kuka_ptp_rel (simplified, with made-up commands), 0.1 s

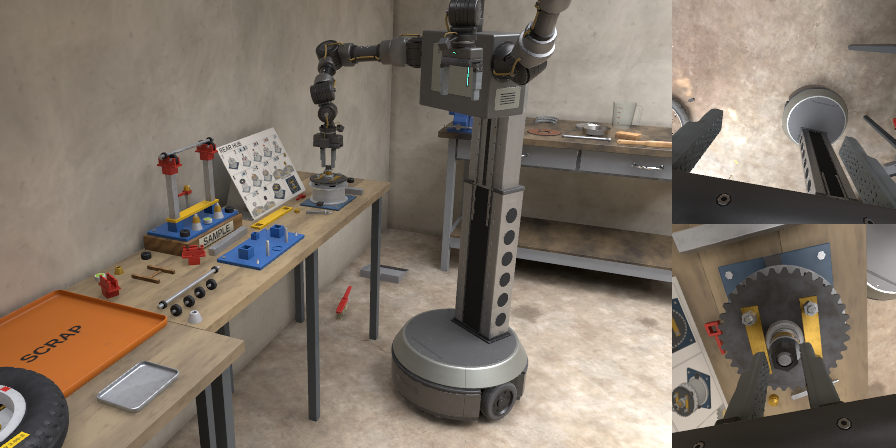R joints 87 60 -120 115 -61 -14 -75, 392 -409 157, 0 0 -100, -59 81 0, 30. L joints -27 140 38 112 -72 40 146, 448 373 541, 0 0 -100, 0 -100 0, 110. Torso joints 901. Base. Camera 1612 1609 785, -49 -80 -35, -85 53 0

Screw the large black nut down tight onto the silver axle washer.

R: PTP_REL {A1 0.58, A2 -0.11, A3 -1.04, A4 0.23, A5 0.73, A6 -0.34, A7 -10.98}
L: PTP_REL {A1 0.01, A2 -0.02, A3 0.03, A4 0.08, A5 0.02, A6 -0.03, A7 0.08}
